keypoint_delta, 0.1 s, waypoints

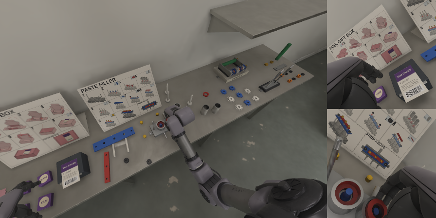R 39 699 363, 2 100 0, -45 1 89, 38, tips 15 19 125, 23 73 125, 5 72 126, -12 42 56, -28 40 51. L -456 560 -34, 0 100 0, 56 0 -83, 96, tips 15 12 123, 26 -105 124, 5 -106 125, -16 -106 122, -40 -102 103. Base. Head -34 58. Camera 776, 0 85 53, 100 0 0

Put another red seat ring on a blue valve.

R499501502503499491499501499t500499500i500502500m500501500r500499501l500499500 L500500500 B500500500 E501500
